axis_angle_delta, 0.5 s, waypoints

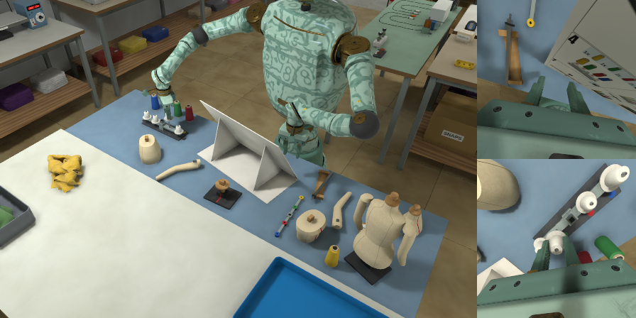R 468 -443 107, 0 1 -100, -33 -94 -1, 25. L 274 172 137, 0 1 -100, 34 -94 0, 44. Base. Camera 1227 891 1135, -51 -56 -66, -74 68 0

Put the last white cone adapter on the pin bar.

right position: 0.0 -0.1 -0.4; rotation: -0.76 -0.64 -0.11 0.2; gripper: 1.6
left position: 0.0 0.0 0.0
base: 0.0 0.0 0.0
